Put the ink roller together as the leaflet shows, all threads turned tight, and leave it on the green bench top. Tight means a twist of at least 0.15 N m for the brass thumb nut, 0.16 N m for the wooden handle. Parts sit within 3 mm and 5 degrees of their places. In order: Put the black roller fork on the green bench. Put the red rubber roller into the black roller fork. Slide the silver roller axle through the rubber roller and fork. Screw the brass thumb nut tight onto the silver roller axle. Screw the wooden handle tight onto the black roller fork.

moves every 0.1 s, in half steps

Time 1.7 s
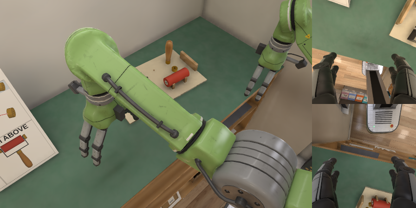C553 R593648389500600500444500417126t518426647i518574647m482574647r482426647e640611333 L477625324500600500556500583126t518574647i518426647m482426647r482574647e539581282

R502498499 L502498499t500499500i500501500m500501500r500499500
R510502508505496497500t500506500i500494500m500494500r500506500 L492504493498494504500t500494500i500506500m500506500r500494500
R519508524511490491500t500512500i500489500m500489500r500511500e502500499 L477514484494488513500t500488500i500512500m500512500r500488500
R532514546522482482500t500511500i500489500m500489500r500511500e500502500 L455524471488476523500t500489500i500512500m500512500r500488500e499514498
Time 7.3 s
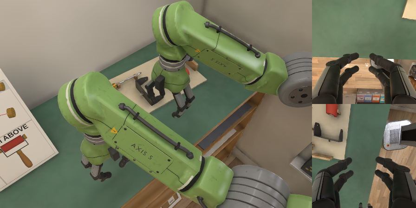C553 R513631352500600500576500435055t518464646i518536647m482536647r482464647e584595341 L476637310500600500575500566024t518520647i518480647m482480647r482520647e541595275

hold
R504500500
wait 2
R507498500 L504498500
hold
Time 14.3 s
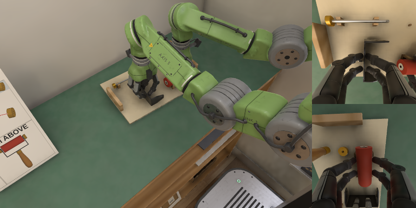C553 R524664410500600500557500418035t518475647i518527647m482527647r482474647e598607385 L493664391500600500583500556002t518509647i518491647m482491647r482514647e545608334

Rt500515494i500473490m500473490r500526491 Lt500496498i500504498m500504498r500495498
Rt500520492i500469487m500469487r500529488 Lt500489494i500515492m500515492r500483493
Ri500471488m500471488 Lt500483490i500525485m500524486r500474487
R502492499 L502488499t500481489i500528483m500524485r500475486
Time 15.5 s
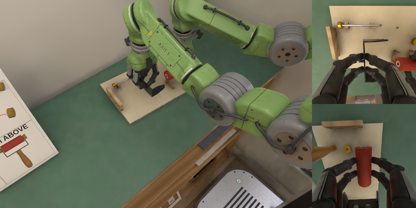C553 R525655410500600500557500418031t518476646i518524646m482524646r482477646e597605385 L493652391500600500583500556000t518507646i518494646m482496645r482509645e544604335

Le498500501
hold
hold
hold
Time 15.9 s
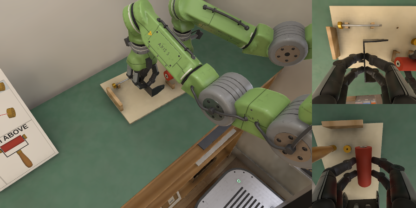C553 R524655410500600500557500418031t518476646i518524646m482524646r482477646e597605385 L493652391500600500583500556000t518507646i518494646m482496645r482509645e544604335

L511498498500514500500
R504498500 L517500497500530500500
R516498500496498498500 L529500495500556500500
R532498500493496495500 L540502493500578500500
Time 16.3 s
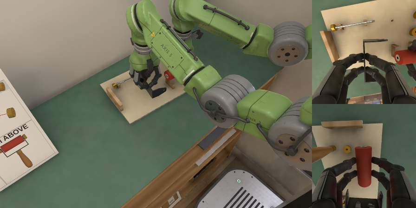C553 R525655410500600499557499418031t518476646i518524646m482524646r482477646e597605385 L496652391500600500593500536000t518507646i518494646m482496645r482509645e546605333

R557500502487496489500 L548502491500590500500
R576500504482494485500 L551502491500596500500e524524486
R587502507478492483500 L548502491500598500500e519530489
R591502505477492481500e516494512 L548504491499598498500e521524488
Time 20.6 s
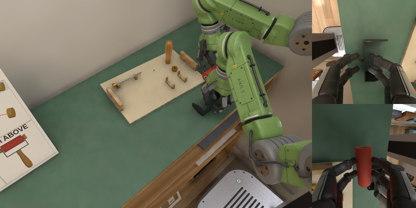C553 R559656411524593472561463430031t518476646i518523646m482524646r482477646e611599389 L557666379500600500439500579022t518519646i518481646m482481647r482519646e573621306

L501476497
L497462499
L486454504
L469456511
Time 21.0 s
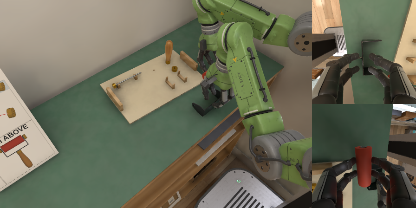C553 R559656411524593472561463430031t518476646i518523646m482524646r482477646e611599389 L554658380500600500439500579022t518519646i518481646m482481647r482519646e572619308

L445470521
L419486529498502501500
L405496532
R501498497e498502501 L402498534501502502500e461482553
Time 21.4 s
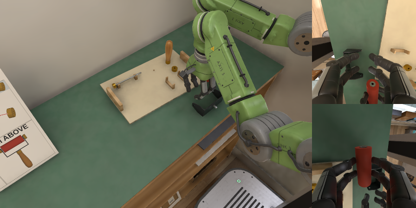C553 R559656411524593472561463430031t518476646i518523646m482524646r482477646e611599389 L537655386500600499439501580022t518519646i518481646m482481647r482519646e567616318

R496498486e496494498 L402498534501502502500
R490498471e493490492 L403500531501502502500
R480498449e491486484 L403500531
R471496434e485478479 L402498534502502503500
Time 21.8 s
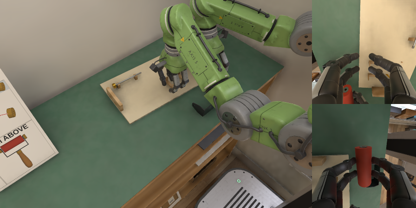C553 R556656404524593472561463430031t518476646i518523646m482524646r482477646e610598387 L516655394501600499441501580022t518519646i518481646m482481647r482519646e557613329

R467498424e484476477 L400498535502502503500
R468498426 L401500532
R476496442 L402500534501502502500
R483496463 L402498534
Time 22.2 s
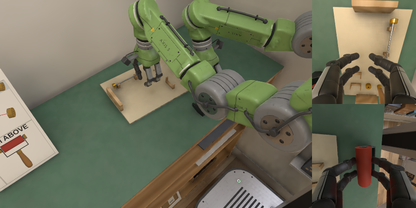C553 R549656390524593473561464430031t518476646i518523646m482524646r482477646e608595382 L494656401501600499442502581022t518519646i518481646m482481647r482519646e543608341

R494498482 L406498534502502503500
L414498532
L437498523
L460498514502502503500
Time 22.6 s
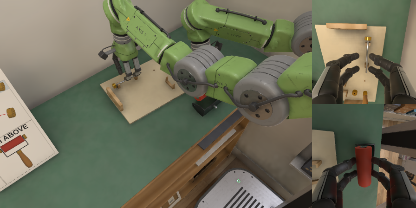C553 R549656389524593472561463430031t518476646i518523646m482524646r482477646e607595381 L478656407501600499442502582022t518519646i518481646m482481647r482519646e530597350

R503498498 L483498507
hold
hold
hold
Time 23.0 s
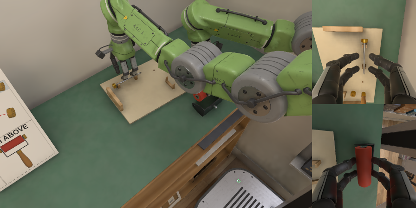C553 R549656388524593472561463430031t518476646i518523646m482524646r482477646e607595381 L476656407500600499443501582022t518519646i518481646m482481647r482519646e529595351

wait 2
L503498501
hold
L504498500
hold
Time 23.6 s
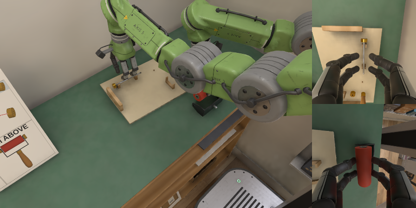C553 R549656389524593472561463430031t518476646i518523646m482524646r482477646e607595381 L476656408500600499443501582022t518519646i518481646m482481647r482519646e529595351

hold
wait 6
R502498499 L503508498i500501500m500501500
R501498497 L502520496t500495499i500507498m500508498r500493498
R501500497 L501532497t500498500i500502500m500502500r500499500
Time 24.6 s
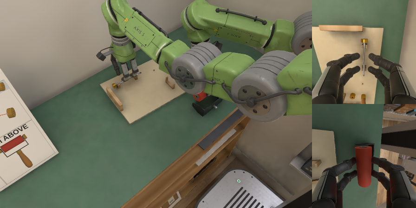C553 R549656388524593472561463430031t518476646i518523646m482524646r482477646e607595381 L476659408500600499443501582016t518516646i518484646m482485646r482516645e529596351

R500504496 L501536497t500497499i500504499m500505499r500496499
R500510496500502500500 L503532498t500492497i500512496m500512495r500488496
R501516497 L503522498t500497501i500503501m500503501r500498501
R502518499 Li500501502m500501502r500499502
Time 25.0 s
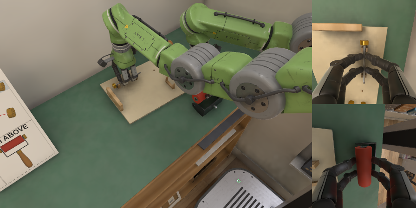C553 R548659388524593472560463429031t518476646i518523646m482524646r482477646e607596381 L476666408500600499443501582006t518511645i518490645m482491645r482511645e528596351

R503518501501500502500 L502502499t500500502i500496503m500494503r500506503
R503516501 Lt500496501i500497501
R503516498 Lt500495500m500497500
R503514498m500472490r500529488 Lt500495500
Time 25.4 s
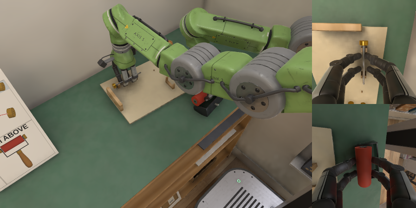C553 R548663388523593472560464429031t518476646i518524646m482524645r482477646e607598381 L476666408500600499443500582006t518509647i518486647m482487647r482515647e528596351

R502512499 Lt500497498i500506498m500505498r500495498
R503516498 L503498498t500490495i500517493m500516494r500484494
R503520498 L503498498t500483490i500526487m500525487r500475488
R505524497m500471488 L502492499t500480489i500526486m500524487r500476487
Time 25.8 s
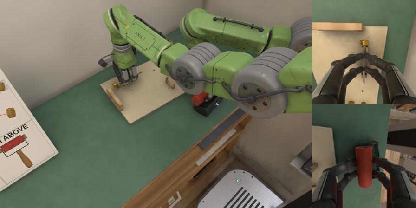C553 R548663388523593472561464429031t518478645i518525646m482526646r482478645e606599381 L476665408500600499443500582000t519508646i518492645m482493644r482508644e528596351

R505528497 L500482500i500524487r500478488
R505528497 L498468501m500520489r500480489
R507528496 L498460501t500486492i500520488m500520489r500481489
R507528496 L498462501
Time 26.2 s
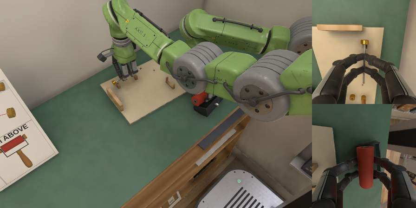C553 R548664388522593472561464429031t518480644i518528646m482528646r482481644e606599382 L476658408499600500443500582000t519504645i518495644m482496643r482506644e529596351

Rt500515495r500524491 L499474498
L498486501m500520488
L498496501r500480488
Lt500484491
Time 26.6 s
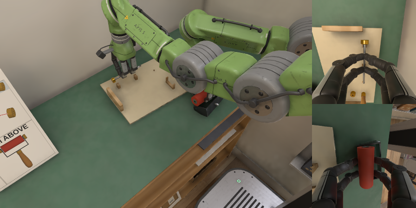C553 R547664389523593472561464429031t519481644i518529646m482529646r482481644e606599382 L476656407500600500443500582000t519505645i518495644m482496644r482506644e528595351

hold
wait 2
L497500499
L496500500
hold
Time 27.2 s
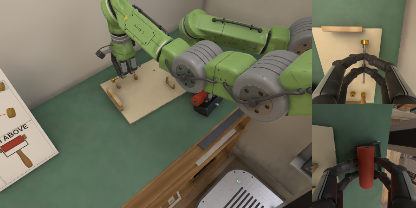C553 R547664389522593472561464429031t519481644i518529646m482529646r482481644e606599382 L476656408500600499443500582000t519505645i518495644m482496644r482506644e528595351

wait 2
R509520495
R509514495
R508504493
R508494493
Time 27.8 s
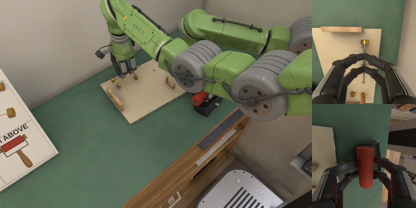C553 R547664389523593472560464429031t519480645i518527646m482528646r482480645e606599381 L476656408500600499443500582000t519504645i518495644m482496644r482506644e528595351

R507488496
R507480496t500517493i500470489m500470489r500527488
R505472497
R503470498t500519492i500472490m500472490
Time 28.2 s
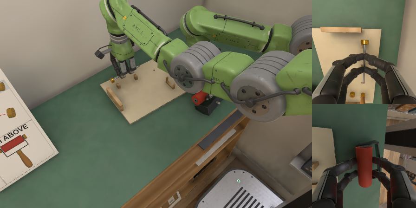C553 R548660388523593472560464429031t518478646i518525646m482526646r482478646e607597381 L475656408500600499443500582000t519504645i518495644m482496644r482506644e528595351

R502476499
R500484500
R502492499
hold
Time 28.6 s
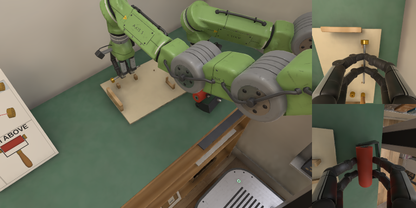C553 R548657388523593472560464429031t518478645i518526646m482526646r482479646e607595381 L475656408500600499443500582000t519505645i518495644m482496644r482506644e528595351

R504498500
hold
hold
hold
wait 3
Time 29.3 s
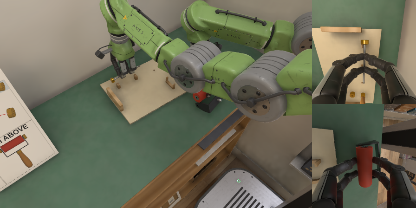C553 R548657388523593472560464429031t518478645i518526646m482526646r482479646e607595381 L475656408500600499443500582000t519504645i518495644m482496644r482506644e528595351

R503498498503502501500
R503498498505502504500
R506500499508504509500
R508502498513508514500
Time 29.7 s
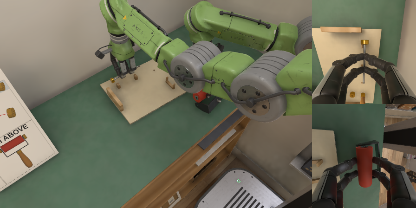C553 R548657388518595476560470426031t518478645i518526646m482526646r482479646e610597380 L475656408500600499443501582000t519505645i518495644m482496644r482506644e528595351

R508504498516510516500
R510504497516510516500
R510506497515510517500
R508506498515510517500
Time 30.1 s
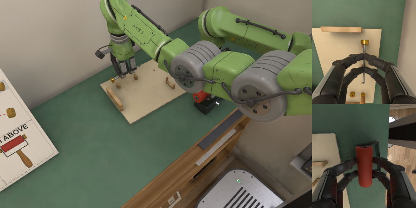C553 R549659388505599487557486419031t518479645i518526646m482526646r482479646e620602376 L476656408500600499443500582000t519504645i518495644m482496644r482506644e528595351

R506506499514508515500
R506504499510508513500
R506504499506506510500
R503504498504502507500
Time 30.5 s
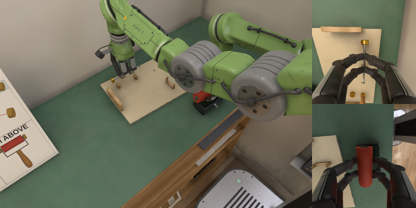C553 R550660388495600493553497415031t518479645i518526646m482526646r482479646e627607373 L475656408500600499443501582000t519504645i518495644m482496644r482506644e528595351

R502502496506500506500
R505500497510500508500
R507500496512500512500
R507500496510502513500m500471489r500528486
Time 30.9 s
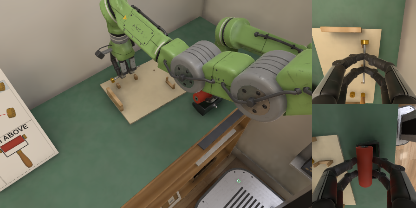C553 R550661388489599500553506416031t518479645i518526646m482526646r482479646e631609371 L475656408500600499443501582000t519505645i518495644m482496644r482506644e528595351

R506500494510502513500
R507498496512500512500
R505498497510500508500
R503498498506500506500
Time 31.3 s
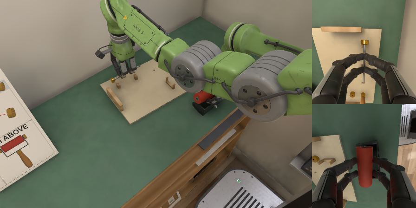C553 R551661387481598507552516416031t518479645i518526646m482526646r482479645e637611369 L476656408500600499443500582000t519504645i518495644m482496644r482506644e528595351

hold
R502498499501500502500
hold
hold
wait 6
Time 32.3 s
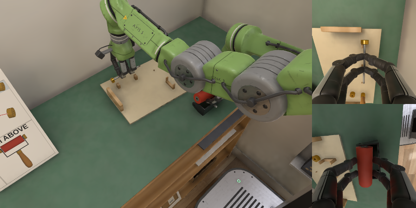C553 R551661387481598508552517416031t518479645i518526646m482526646r482479645e638611369 L475656408500600499443500582000t519505645i518495644m482496644r482506644e528595351

R502494499
R502490499496500498500
R500488500494500494500
R500488500494500494500
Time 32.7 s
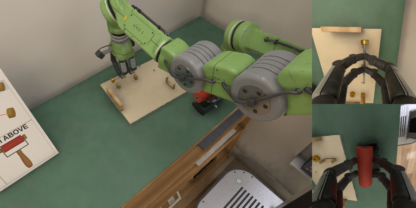C553 R550659387483598505552513416031t518479645i518526646m482526646r482479645e637610370 L476656408500600499443500582000t519505645i518495644m482496644r482506644e528595351

R500490500494500494500
hold
hold
hold
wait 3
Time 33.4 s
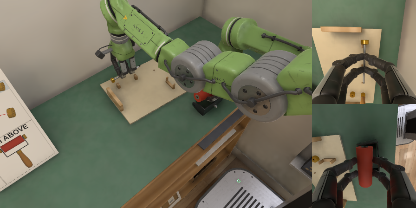C553 R550659387485599503552511415031t518479645i518526646m482526646r482479645e635609370 L475656408500600499443500582000t519504645i518495644m482496644r482506644e528595351

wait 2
R502496499499498498500
R502494499498498497500
R500492500493498492500
R499494503489496485500
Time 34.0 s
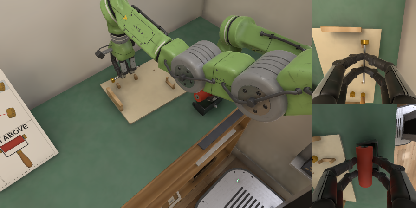C553 R550658387488599501554507416031t518479645i518526646m482526646r482479645e632608371 L476656408500600499443500582000t519504645i518495644m482496644r482506644e528595351

R496496505483492480500
R494500506480490474500
R492500507479490473500
R494500506479488475500
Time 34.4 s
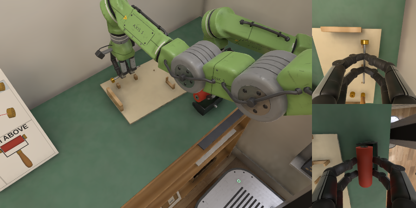C553 R549658388506599487558486420031t518479645i518526647m482526646r482479645e620602375 L475656408500600499443500582000t519505645i518495644m482496644r482506644e528595351

R496500505479490475500
R496500505480492477500
R498498504485494483500
R499498503492494491500
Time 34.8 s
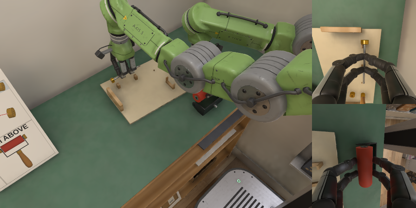C553 R548659389523594474559465427031t518479645i518526646m482526646r482479645e607596381 L475657408500600499443500582000t519505645i518495644m482496644r482506644e528595351

R503498501495498496500
hold
hold
hold
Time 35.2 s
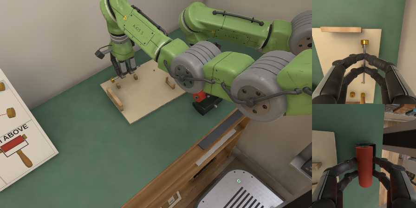C553 R548658389525593472559463429031t518479645i518526646m482526646r482479645e606595382 L475656408500600499443500582000t519504645i518495644m482496644r482506644e528595351

hold
hold
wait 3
L505504497499498503500
L506512499499498505500
